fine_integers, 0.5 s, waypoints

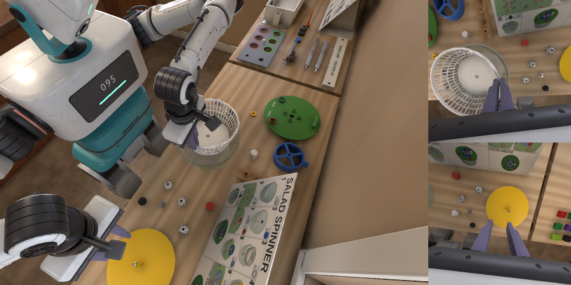R 370 -290 203, 0 0 -100, 6 -100 0, 36. L 376 24 199, -1 10 -99, 9 -99 -10, 5. Base. Camera 594 -219 745, -26 44 -86, 87 49 -1
37036,-29038,20272,31381,981,-16,3585,37637,2414,19910,-30384,-1411,128,519,0,0,0

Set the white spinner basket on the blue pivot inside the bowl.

37027,-29046,20267,31388,980,-17,3585,37658,1853,15509,-30357,-1407,118,14,-16,0,0
